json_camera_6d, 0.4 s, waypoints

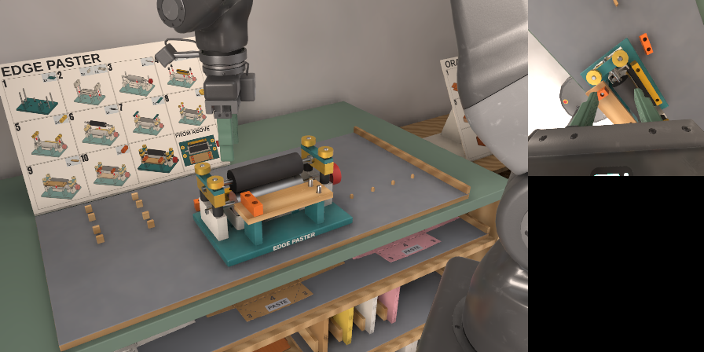R -55 -50 764, 3 88 47, 5 -47 88, 55. Base. Camera 1319, -4 -88 -48
{"arm": {"position": [-0.055, -0.050, 0.764], "rotation": [-0.998, 0.004, 0.059, 0.050, -0.475, 0.879], "gripper": 0.055}, "base": [0.000, 0.000, 0.000]}

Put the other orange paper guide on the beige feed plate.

{"arm": {"position": [-0.072, -0.061, 0.786], "rotation": [-0.868, 0.264, -0.420, -0.495, -0.399, 0.772], "gripper": 0.064}, "base": [0.000, 0.000, 0.000]}
